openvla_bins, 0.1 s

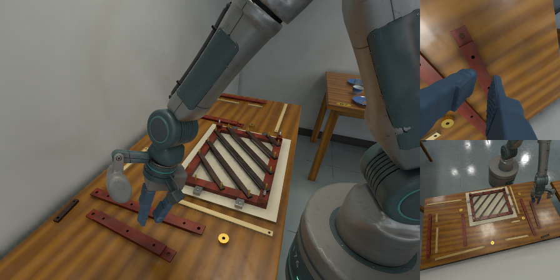R -155 186 553, -34 85 41, -86 -10 -51, 20. Base. Camera 576, 2 -83 -56

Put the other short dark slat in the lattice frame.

128 128 128 128 128 128 56 137 143 128
